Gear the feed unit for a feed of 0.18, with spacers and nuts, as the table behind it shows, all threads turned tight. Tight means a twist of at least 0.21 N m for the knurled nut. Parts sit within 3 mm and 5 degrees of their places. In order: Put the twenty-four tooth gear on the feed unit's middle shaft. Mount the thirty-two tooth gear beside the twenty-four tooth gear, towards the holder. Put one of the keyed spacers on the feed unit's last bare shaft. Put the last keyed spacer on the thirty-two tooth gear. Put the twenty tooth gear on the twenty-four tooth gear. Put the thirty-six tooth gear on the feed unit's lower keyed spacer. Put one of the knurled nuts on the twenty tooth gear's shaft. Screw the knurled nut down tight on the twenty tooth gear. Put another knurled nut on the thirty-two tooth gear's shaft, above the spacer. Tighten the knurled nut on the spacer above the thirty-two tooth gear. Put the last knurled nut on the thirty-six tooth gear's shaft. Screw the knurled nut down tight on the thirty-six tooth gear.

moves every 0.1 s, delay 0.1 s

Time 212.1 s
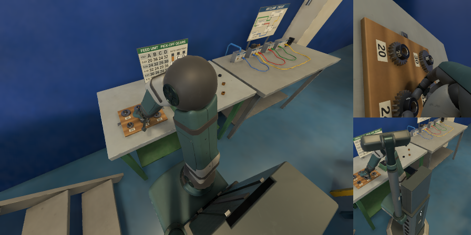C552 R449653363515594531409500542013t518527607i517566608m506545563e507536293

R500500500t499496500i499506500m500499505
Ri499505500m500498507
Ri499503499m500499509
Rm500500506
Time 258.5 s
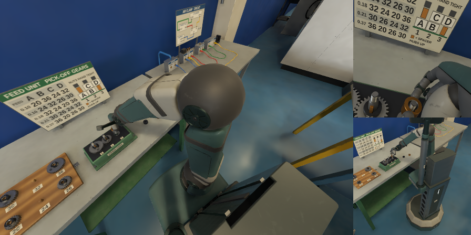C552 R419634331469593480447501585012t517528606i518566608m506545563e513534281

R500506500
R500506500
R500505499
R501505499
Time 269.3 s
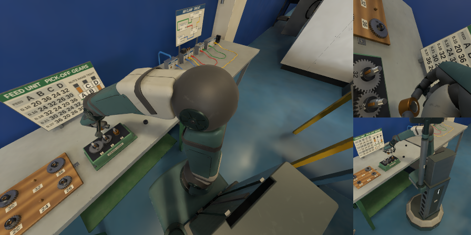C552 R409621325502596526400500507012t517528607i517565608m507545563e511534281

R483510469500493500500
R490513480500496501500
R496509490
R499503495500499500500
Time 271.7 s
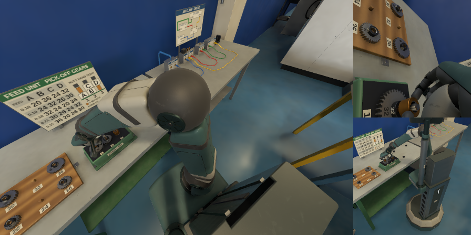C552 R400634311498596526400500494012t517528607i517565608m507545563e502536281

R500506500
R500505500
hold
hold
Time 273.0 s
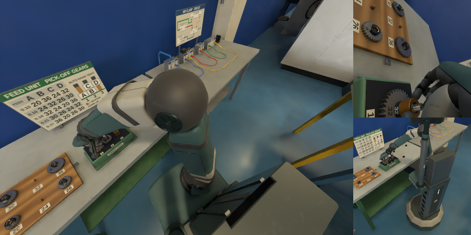C552 R400636310498596526400500494014t517527607i517566608m507545563e501536282

Rt500495500m500499505
Rt500498500m500498507
Ri500501500m500498508
Rm500499506
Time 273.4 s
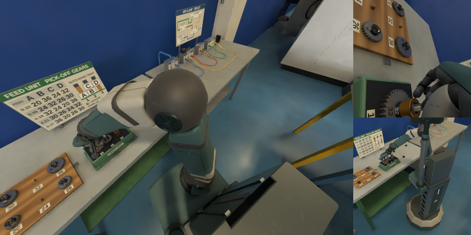C552 R400636310498596526400500494021t516522607i517571607m507544568e501536282

Rm500500506
R500501501
Rm499501505
R500499500m499501505
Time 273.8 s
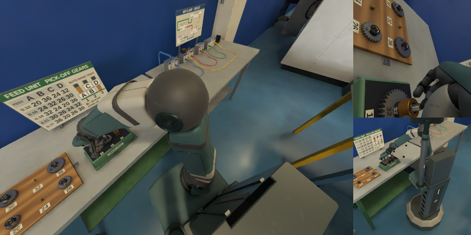C552 R400635311498596526400500494020t516522607i517572607m507543572e501536282

R500490500
R497480498m500501503
R489470493499498500500m500501499
R478469485499497500500m500500498
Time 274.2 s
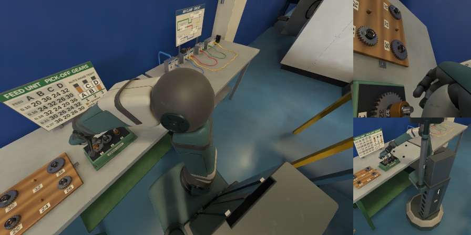C552 R400629310498597526400500494021t516522607i517572607m506544577e503535281

R467482475498495500500
R460496468498494500500
R459506464498494500500
R461511462498494500500
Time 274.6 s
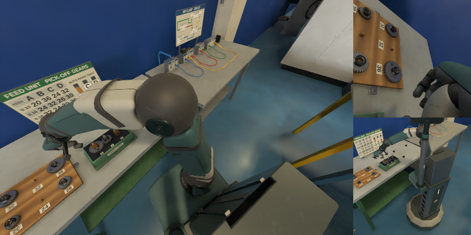C552 R385623299497597524401500486021t516522607i517572607m506544575e497537280

R463514460498494500500
R464516458498494500500
R466517456498494501500
R469517455498494501500
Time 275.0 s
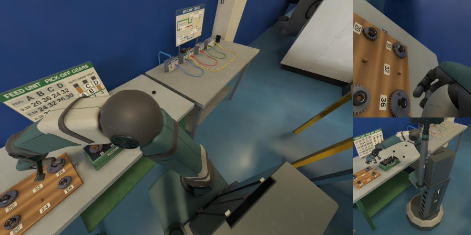C552 R369629283496598521403501478021t516522607i517572607m506544575e482543278

R471516454498494500500
R472516453498495500500
R473516452498495500500
R476516452498495500500
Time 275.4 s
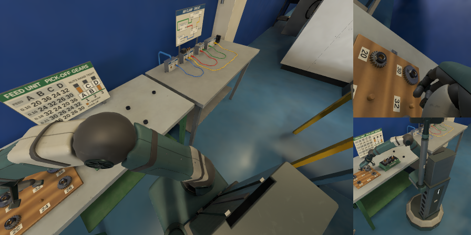C552 R356636263495598518405501470021t516522607i517572607m506544575e469551273

R479515453498495501500
R482513457498496501500
R487509467499497500500
R492506477499498500500
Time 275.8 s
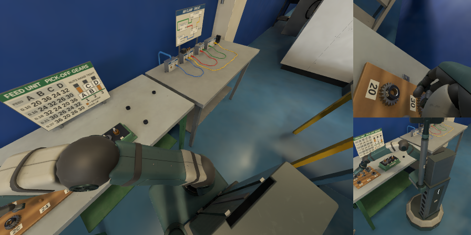C552 R348642245494599515407500463021t516522607i517572607m506544575e460561266

R496503488
hold
hold
R498508497500499500500
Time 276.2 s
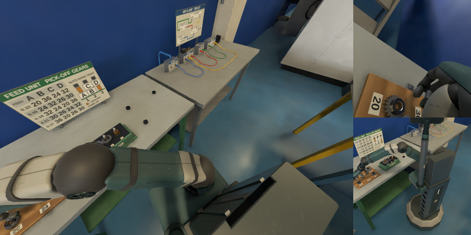C552 R346643241494599514407500462021t516522607i517572607m506544575e457564264

R495516495
R495518497
R497516499
R499512500
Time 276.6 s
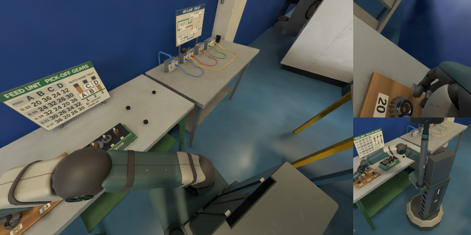C552 R344649240494599514408500461021t516522607i517572607m506544575e455567263

R499510501
hold
R500501501
Rt501505499i500495500
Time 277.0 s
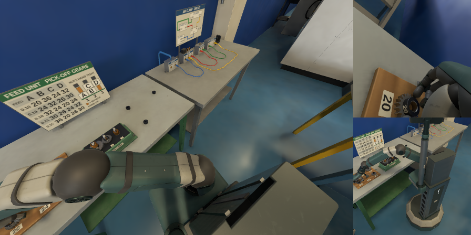C552 R344653240494599514408500461021t516522607i517572607m506544575e453569263

hold
hold
Ri500495500
Rt500501500
Rt500502500i500501500
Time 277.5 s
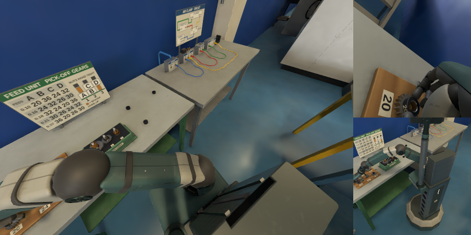C552 R344653240494599514408500461013t517527606i517566608m506543575e453569263

Rt500501499i501497498m500500499
Rt500505498i501493497m501500497
R500500500500499501500t501508497i502489496
R501500500502497501500i501491496m500500497
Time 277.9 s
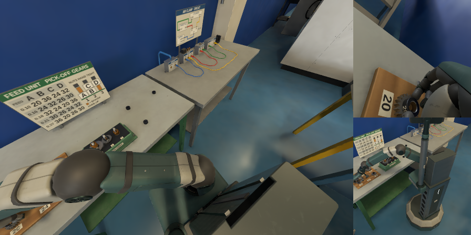C552 R344653240494599514408500461012t517527606i518565607m506543573e453569263

R501500500504495501500t501510497i502489496m500500497
R500500500505493502500t500507498i501492497m500500497
R500500499505492503500t500504498i501495498m500500497
R500500499505493503500t500504498m500500497
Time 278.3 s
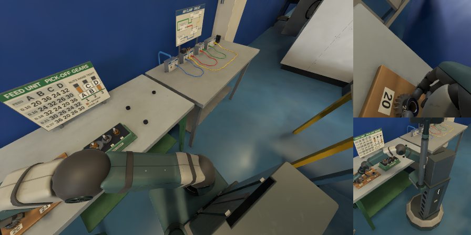C552 R344653240490598520411500454012t517528606i517565608m506543569e454569262

R500500500504494503500m500500497
R501500500503496502500i501494498m500500497
hold
Rm500501498
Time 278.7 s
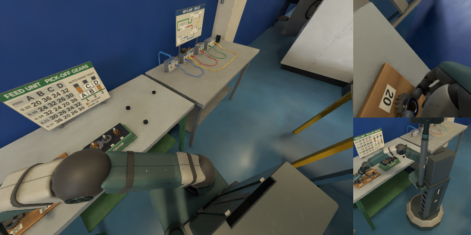C552 R343653240485596524415500447011t518528606i518565608m506544565e454568262

R500500500t500504498m500501498
R500499500i501493497
R500496500t500505498m500501499
R500491500
R500483501
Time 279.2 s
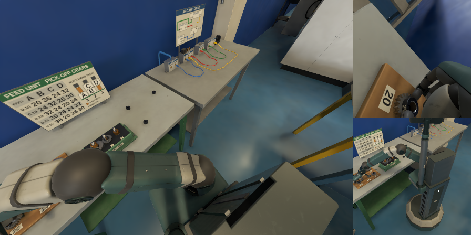C552 R344652240485596524415500447012t518528606i517565608m506545563e454568262

R501476503
R505468512500502500500t500506497i502492496
R509464523500504500500t500507497i502491496
R513468535500505500500t500509496i502490495
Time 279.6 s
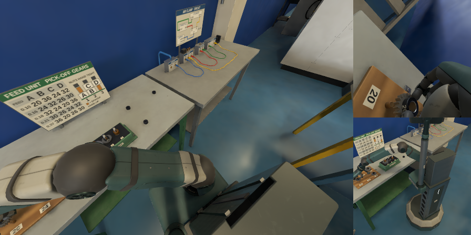C552 R345641243485596524414500449012t518528606i518565608m506545563e458564264

R517476543500506500500t500510496i501489495
R520484547500507500500
R522487547500507500500i502489495
R524489547501507499500
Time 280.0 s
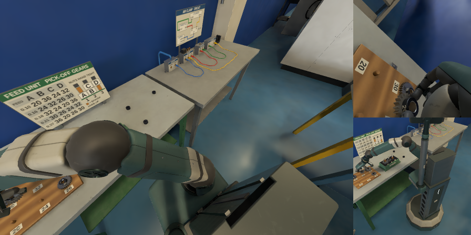C552 R353631261487596525410499457012t518528607i517565608m506545563e466554270

R526489547501507499500
R528489547500508500500
R529489545500508500500
R531489544500508499500
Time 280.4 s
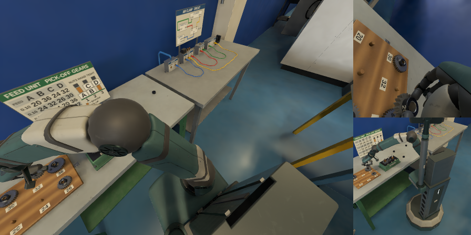C552 R364627280490596527405499468012t518528607i518565608m506545563e477546276

R532490543501508499500
R534491542501508500500
R536492540501508500500
R538493539501508499500
